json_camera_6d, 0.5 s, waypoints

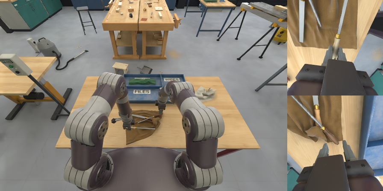R 134 115 924, 0 61 79, 0 -79 61, 48. L -107 236 838, 0 62 79, -5 79 -61, 19. Base. Head 0 52. Camera 1683, 0 -61 -79
{"right": {"position": [0.134, 0.115, 0.924], "rotation": [-1.000, 0.000, -0.001, -0.001, -0.793, 0.610], "gripper": 0.048}, "left": {"position": [-0.107, 0.236, 0.838], "rotation": [0.999, 0.043, -0.032, -0.054, 0.787, -0.615], "gripper": 0.019}, "base": [0.000, 0.000, 0.000], "head": [0.000, 0.909]}

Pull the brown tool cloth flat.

{"right": {"position": [0.132, 0.178, 0.867], "rotation": [-1.000, 0.000, -0.001, -0.001, -0.794, 0.608], "gripper": 0.031}, "left": {"position": [-0.226, 0.213, 0.842], "rotation": [0.999, 0.040, -0.031, -0.051, 0.787, -0.615], "gripper": 0.012}, "base": [0.000, 0.000, 0.000], "head": [0.000, 0.909]}
